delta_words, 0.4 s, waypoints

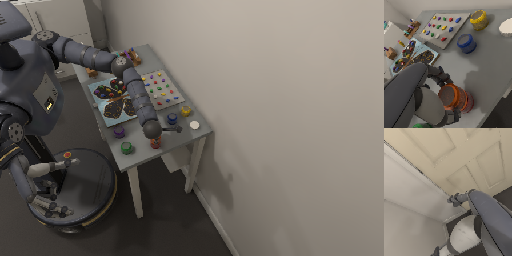R -225 593 250, 89 41 18, 5 31 -95, 96, tips 15 -12 123, 24 105 124, 6 106 125, -10 40 66, -21 39 60. L -60 955 661, 0 100 0, 13 0 -99, 46, tips 15 -15 125, 24 -76 126, 6 -76 126, -10 -40 65, -21 -39 59. Base. Camera 1021, 9 79 60, 99 -11 0

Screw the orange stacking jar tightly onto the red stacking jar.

R right 0t500500500i500500500m500500500r500500500l500500500 L down 1 cw 4 close 19t504456485i498521495m499521493r500500497l500500497 B500500500
